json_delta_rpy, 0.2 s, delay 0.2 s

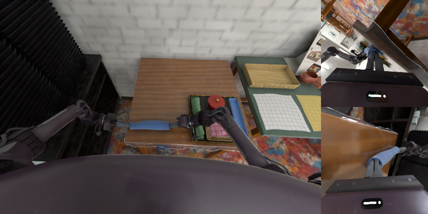R 396 -43 731, 0 80 -60, -18 59 78, 3. L 393 214 728, 0 -93 -37, 82 21 -53, 4. Base. Head 3 60. Camera 121 4 1432, 50 2 -87, 5 -100 0

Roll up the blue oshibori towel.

{"right": {"position": {"x": -0.1, "y": -1.3, "z": -0.1}, "grip": 0.03}, "left": {"position": {"x": 0.0, "y": 0.9, "z": 0.0}}}
